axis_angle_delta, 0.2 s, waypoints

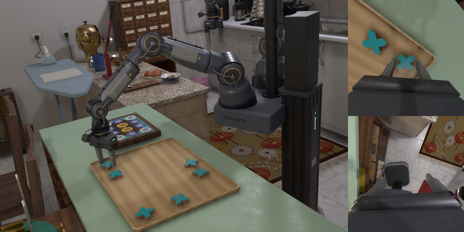R 397 -202 317, 0 0 -100, 0 -100 0, 110. L 341 673 29, 0 0 -100, 99 13 0, 55. Base. Camera -731 1443 694, 62 -69 -36, -77 -63 -11

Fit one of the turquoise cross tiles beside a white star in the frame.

right position: 0.0 0.0 0.0; rotation: 0.68 -0.73 -0.07 0.1
left position: -0.1 0.0 -0.1
base: 0.0 0.0 0.0
